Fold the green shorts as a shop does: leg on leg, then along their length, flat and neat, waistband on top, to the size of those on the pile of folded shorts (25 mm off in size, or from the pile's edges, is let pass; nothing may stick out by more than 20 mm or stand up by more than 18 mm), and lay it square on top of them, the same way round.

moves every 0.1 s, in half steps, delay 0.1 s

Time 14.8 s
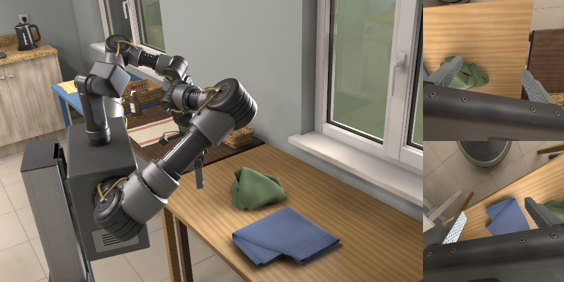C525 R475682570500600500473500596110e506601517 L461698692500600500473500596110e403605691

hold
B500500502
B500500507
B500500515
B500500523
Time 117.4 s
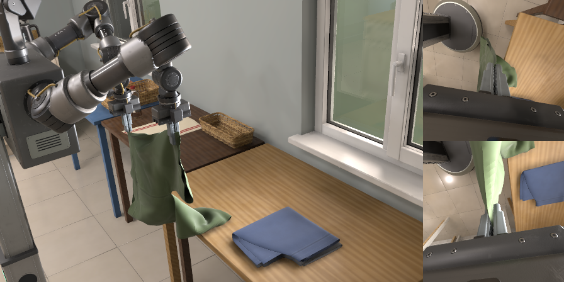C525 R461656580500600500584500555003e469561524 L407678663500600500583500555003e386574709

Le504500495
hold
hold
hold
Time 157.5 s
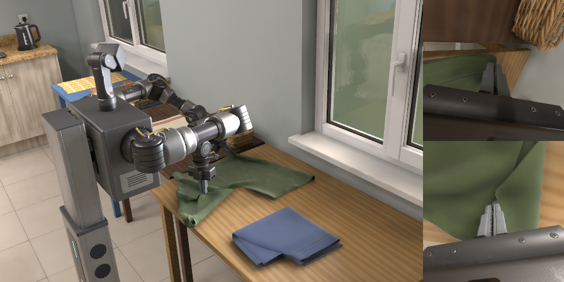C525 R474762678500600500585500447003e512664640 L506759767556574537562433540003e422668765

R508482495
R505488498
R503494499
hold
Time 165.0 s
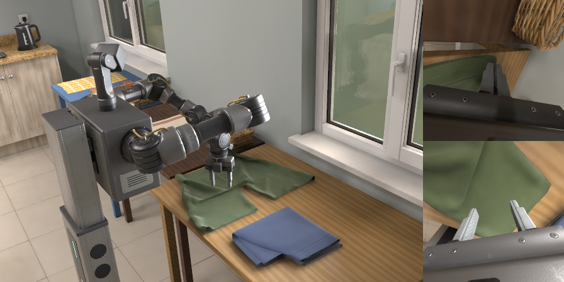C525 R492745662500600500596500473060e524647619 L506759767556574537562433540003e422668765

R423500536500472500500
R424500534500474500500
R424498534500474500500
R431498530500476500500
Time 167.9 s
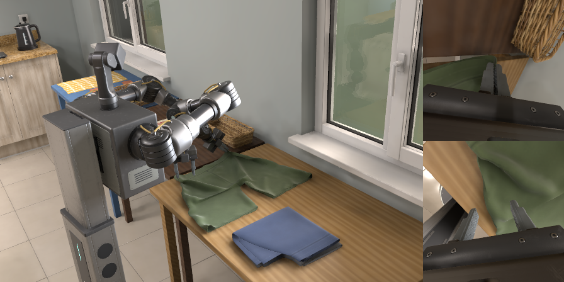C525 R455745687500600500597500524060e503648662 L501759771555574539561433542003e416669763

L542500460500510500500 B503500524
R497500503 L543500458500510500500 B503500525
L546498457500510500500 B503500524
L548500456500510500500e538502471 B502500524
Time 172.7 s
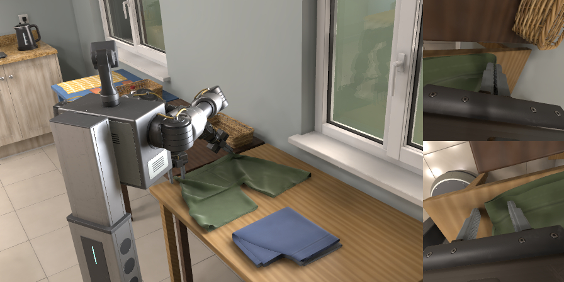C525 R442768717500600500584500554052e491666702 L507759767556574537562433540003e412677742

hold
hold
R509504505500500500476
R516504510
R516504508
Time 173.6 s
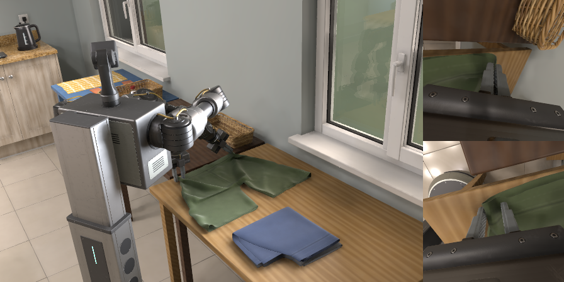C525 R444768718501600500584499555028e492666701 L507759767556574537562433540003e412677742

hold
Re495492502
Re487478506
R498504499e482472508
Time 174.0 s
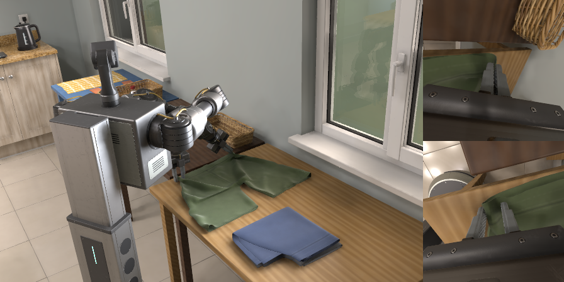C525 R444768718501600500584499555028e491664702 L507759767556574537562433540003e412677742

R500502500499500502490e488474504
R506504502499500502490e502492501
R509504505499500502490e510504497
R511504506499500502491e514510497
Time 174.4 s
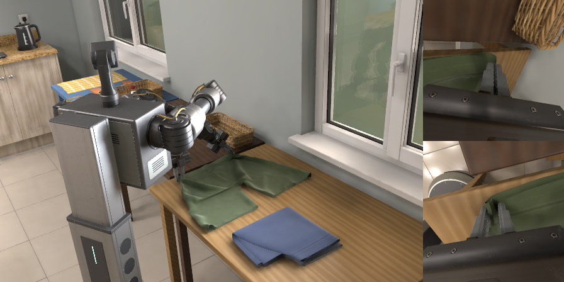C525 R445768719500600500584499555019e490660702 L506759767556574537562433540003e412677742

R512504507500500500491
R509504505500500500491
R506504502
hold
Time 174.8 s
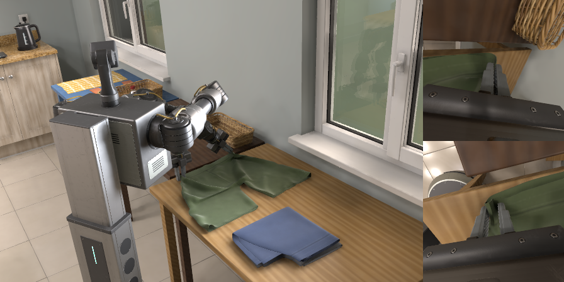C525 R446768720500600500584500555018e491661702 L507759767556574537562433540003e412677742

R502504501500500500492
R501504498498500499495
hold
hold
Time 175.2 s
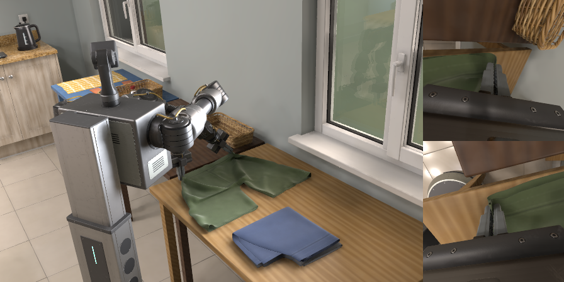C525 R446768720500600500584500555004e491661702 L507759767556574537562433540003e412677742

R501496498500500500500 L500498500
R500488500503500499500 L501494498
R502476501505500498490 L501490498499500502500
R501466503508500496500 L501486498
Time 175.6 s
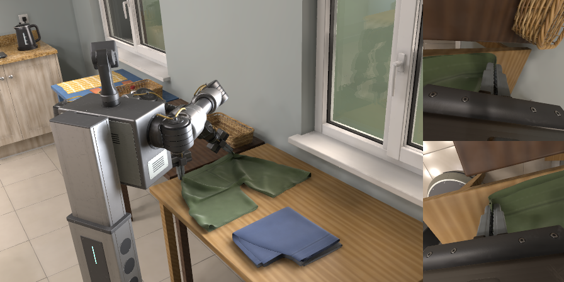C525 R446765720501600502584498555003e491659702 L507758767556574537562433540003e412677742

R501458503508500496500 L501482498499500502500
R499456504510500495500 L501480496497500501500
R500458506510500495500 L501478496
R500462506510500495500 L501478498499500502500
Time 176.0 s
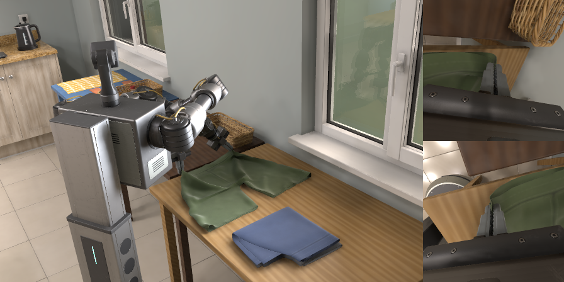C525 R447757721504600508583492554003e491652701 L507755766555575536563434541003e412674743

R500470506510500495500 L501476498499500504500
R501476509510500495500 L503476497
R502480511513500494500 L506472496497500503500
R505482517513500494500 L505470498
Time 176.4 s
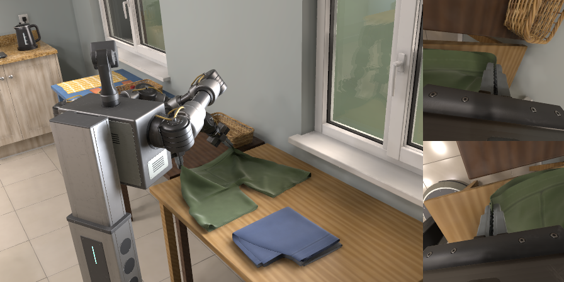C525 R447752723507599515583486554003e490648701 L507750766554577535565436542003e413670742

R504484518512500496500 L506470500499500504500
R503488520512500496500 L507474498
R504492518512500496500 L507482498499500502500
R503498516512500496500 L506490500
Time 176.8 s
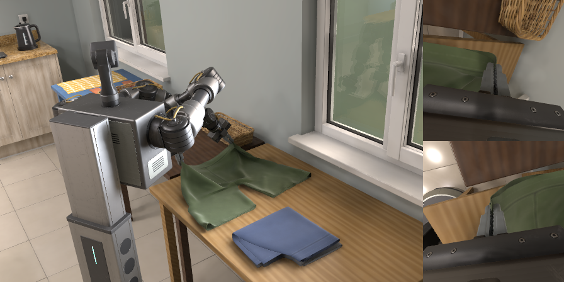C525 R448750726510597524583479552003e489646701 L509745765552578534566438542003e415667741

R502508513510500497500
R500520513507500498500 L504500501
R500530513505500498500 L504504501
R500536511505500498500 L506508502
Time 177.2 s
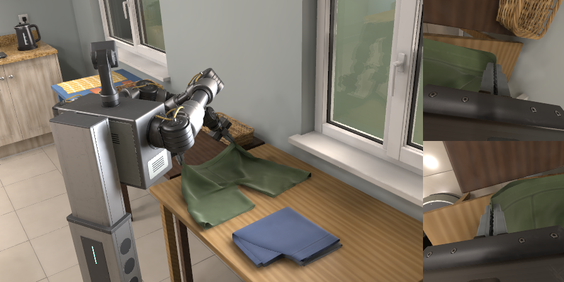C525 R448752729511595528582475551003e488648702 L509744766552578534566438542003e415667741

R501538509505500498500 L504510501
R500538506505500498500 L504510501
R498532506e502538501 L502510501
R499524504e506538500 L501508498
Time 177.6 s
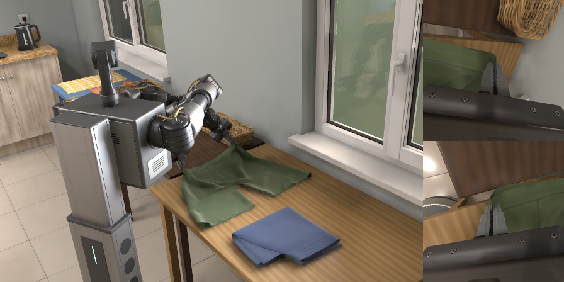C525 R448760730513594531582472550003e486656703 L510747766552578534566438542003e416669739

R500512500502500501500e508524501 L501506498
R502504501e504508499
Re501504503
hold
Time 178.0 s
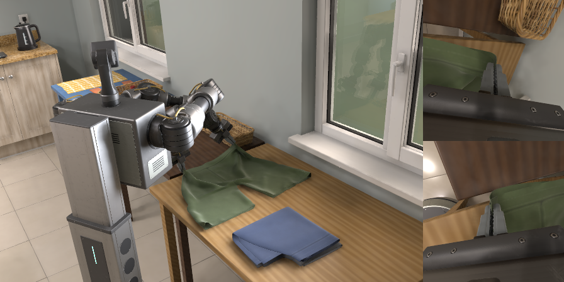C525 R448762731513594532582472550003e487659703 L510748766552578534566438542003e416670739

hold
hold
hold
R495500496498500499500
R489500494496500501500
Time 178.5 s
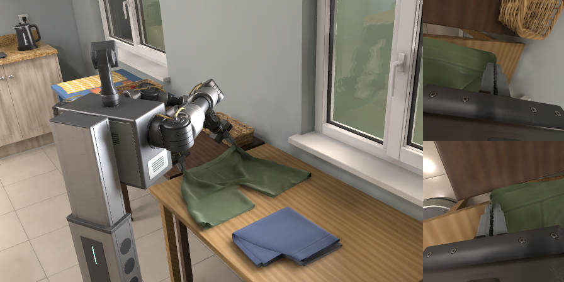C525 R448762731513594532582472550003e487659703 L510747766552578534566438542003e416670739

R486502491493500502500
R485504488492500504500
R485506488492500505500
R485508488490500505500
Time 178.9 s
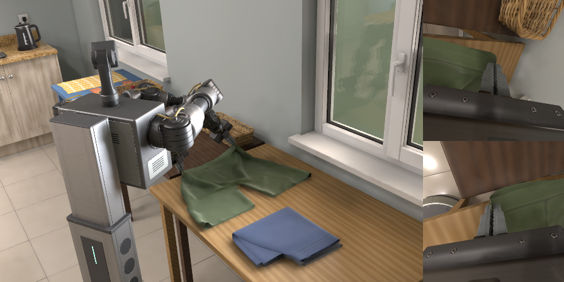C525 R445762729511596527582476551003e486660703 L510747766552578534566438542003e416670739

R487512489490500503500
R489514490490500503500
R491516490492500504500
R493516491494500504500
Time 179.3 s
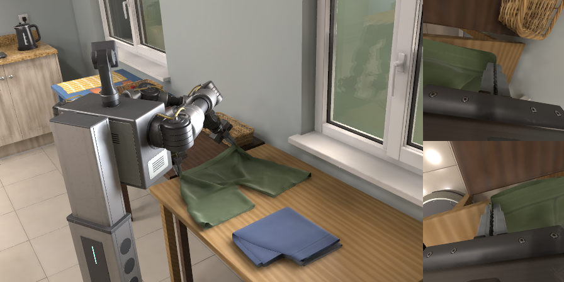C525 R443765727509597521583481553003e486662704 L510747766552578534566438542003e416670739

hold
hold
hold
R497498497500500500527
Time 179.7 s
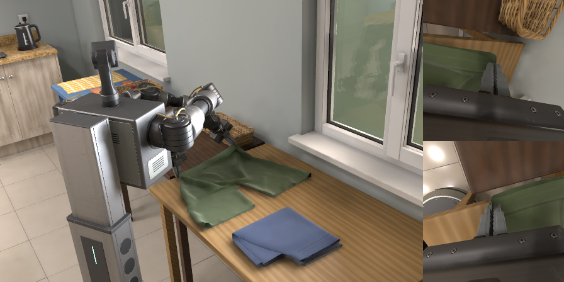C525 R442766726507598519583483553003e486663703 L510747766552578534566438542003e416670739

R493496495
hold
hold
R500498500
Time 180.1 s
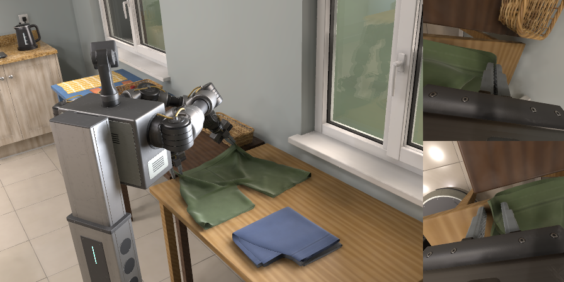C525 R441766725507598519583483553030e485663704 L510747766552578534566438542003e416670739

hold
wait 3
R499492497498500499522
R496480494
R493466491
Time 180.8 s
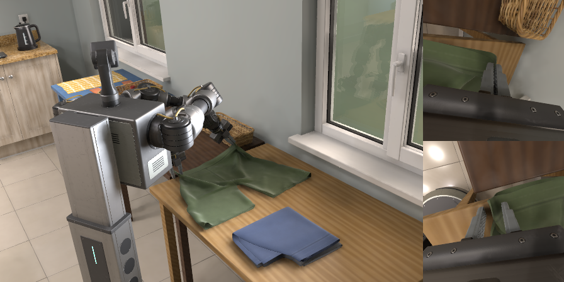C525 R441765725508598519583483553037e485663704 L510747766552578534566438542003e416670739

R491458488497500501500
R497452486
R501450481495500502500
R506456477495500502500
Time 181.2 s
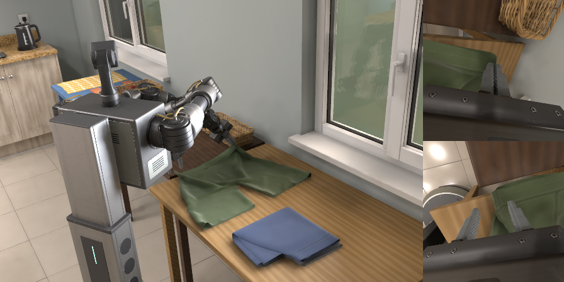C525 R440757723507598518583484553052e486657703 L510747766552578534566438542003e416670739

R517462472494500500500
R534468466494500500500
R547468460494500500500
R565470456494500500500
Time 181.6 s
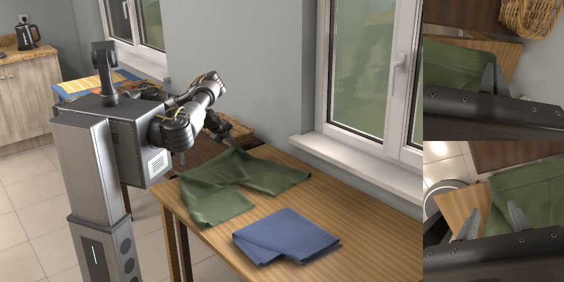C525 R445749717506599514583487554052e490650702 L510747766552578534566438542003e416670739

R577472452494500500500e571466462
R591476450494500500500
R596478452494500500500
R599482455494500500500
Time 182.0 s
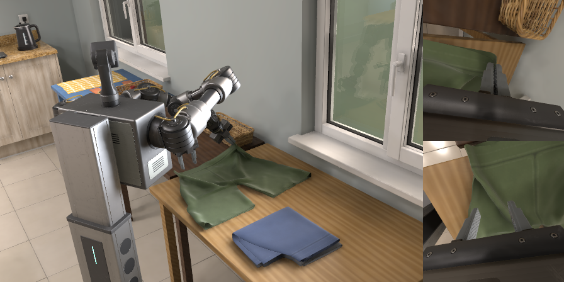C525 R463743706507599510583489554052e509643691 L510747766552578534566438542003e416670739

R599486457494502500500
R599490462494502498500
R595492467494500498500e573488429
R591496472494500500500e567492429
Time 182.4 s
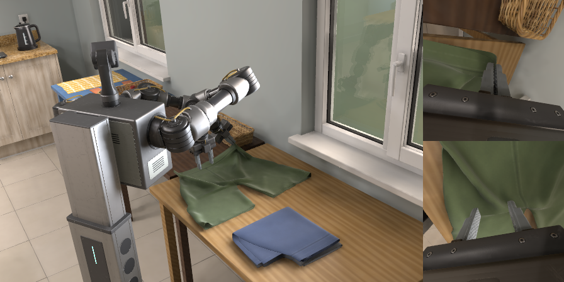C525 R482741699507600506583491554052e526641677 L510747766552578534566438542003e416670739

R585500476e563498427
R584500480497500503500e560502424
R586500480
R590498482497500501500
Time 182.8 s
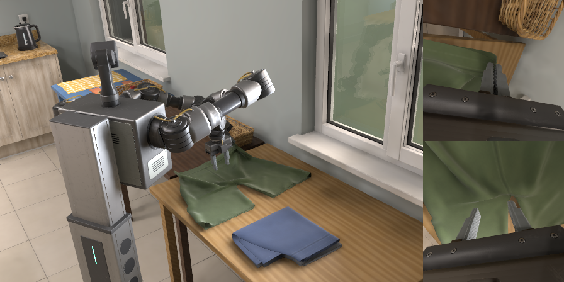C525 R499741695505600504584494555052e538641662 L510747766552578534566438542003e416670739

R592500482497500501500
R593500485499500504500
R592500487499500504500
R591500489
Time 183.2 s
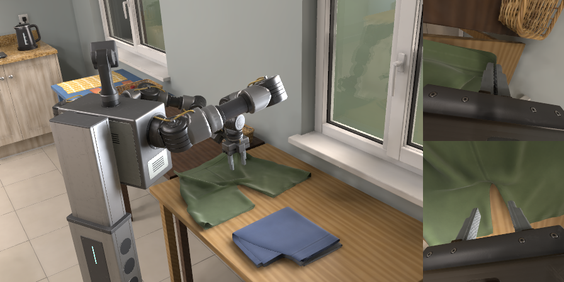C525 R517741692503600502584496555052e546643647 L510747766552578534566438542003e416670739

R593500491497500501500e519500449
R593500496e513498458
R592498500497500501500
R590498505499500502500
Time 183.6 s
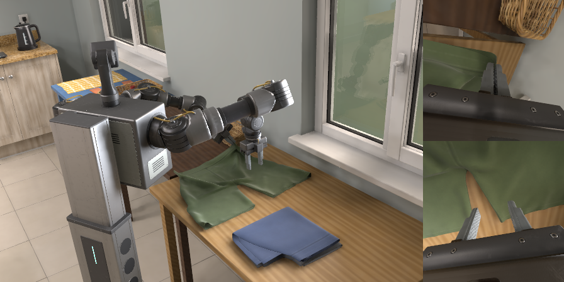C525 R535741690502600501584498555052e549643638 L510747766552578534566438542003e416670739

R590498510499500502500
R587502513499500502500e505522498
R585504518
R582508520
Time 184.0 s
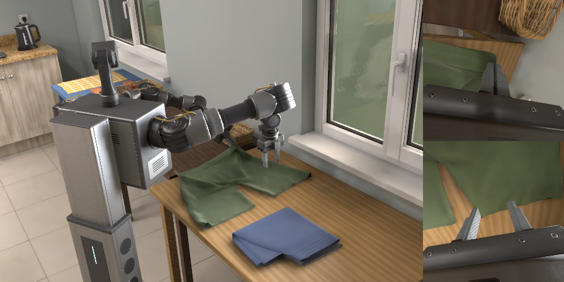C525 R550741692500600500584500555052e550645637 L510747766552578534566438542003e416670739

R582512521
R578518520
R573522521e491532535
R566524518e490536539
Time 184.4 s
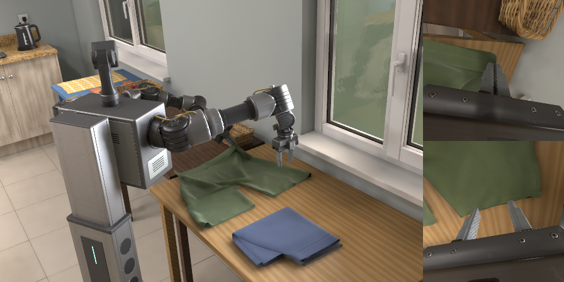C525 R566744696500600500584500555052e549648642 L510747766552578534566438542003e416670739

R560524516
R553518513
R543516511
R533512510
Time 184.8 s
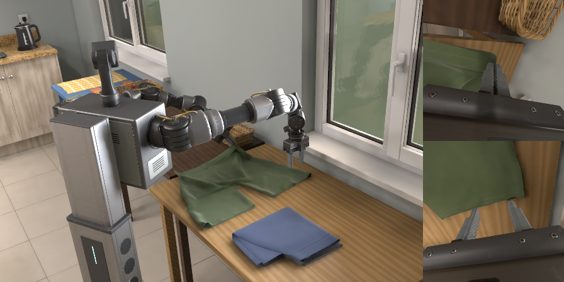C525 R578748699500600500584500555052e546656651 L510748766552578534566438542003e416670739

R523508508
R513504505
hold
R500500500
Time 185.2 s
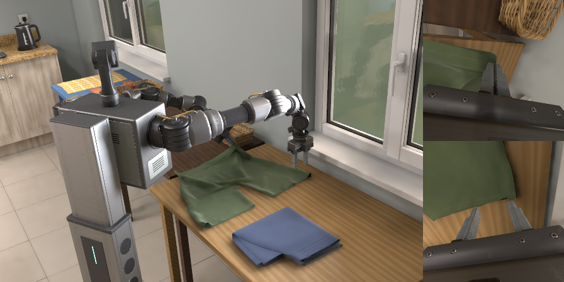C525 R582750701500600500584500555052e545658655 L510748766552578534566438542003e416670739

hold
hold
R504502506501500498494
R511506510504500495500
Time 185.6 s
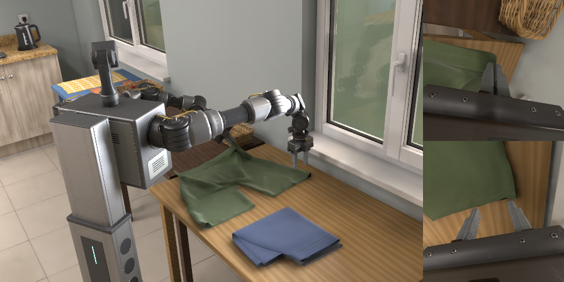C525 R582750701500600500584500555052e545658655 L510747766552578534566438542003e416670739

R517512517506500489500
R520518520509502486500
R520524520510502484500
R519526518510500484500
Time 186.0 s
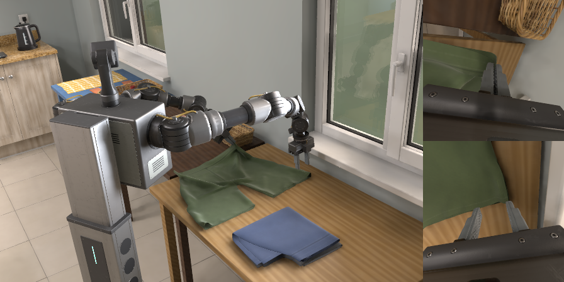C525 R585753704507600505584491554046e545659655 L510747766552578534566438542003e416670739

R516530514510500484500
R512532513509500486500
R510538508505500491500
R507542505
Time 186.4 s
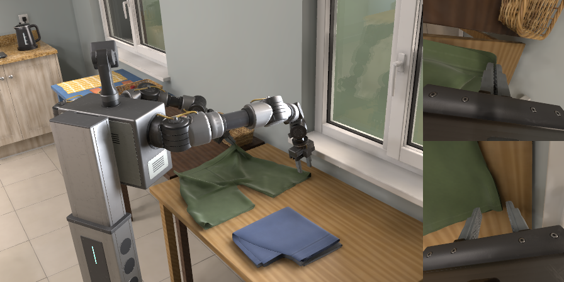C525 R588759707517598510582480553046e546663653 L510747766552578534566438542003e416670739

R505542504
R501534503
R500518500
hold
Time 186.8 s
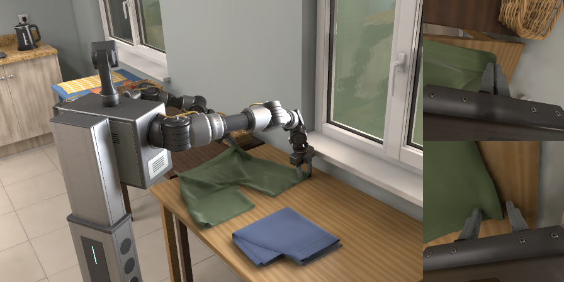C525 R589766708517598511582480553046e544669655 L510747766552578534566438542003e416670739

hold
R502502501
hold
hold
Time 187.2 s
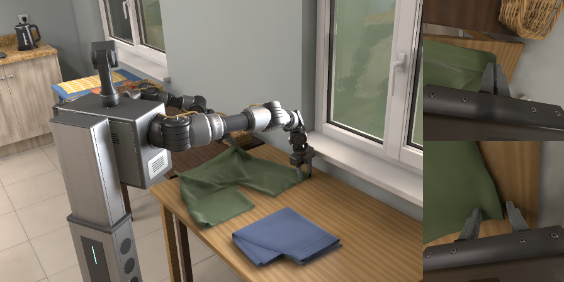C525 R589766707517598511582480553047e544669655 L510747766552578534566438542003e416670739

R495506496500500500480
R489508494
R489508494
hold
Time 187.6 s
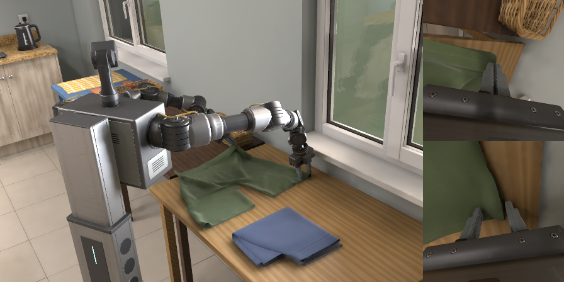C525 R587766707517598511582480553036e545669654 L510747766552578534566438542003e416670739

hold
R503504499501500498497
hold
hold
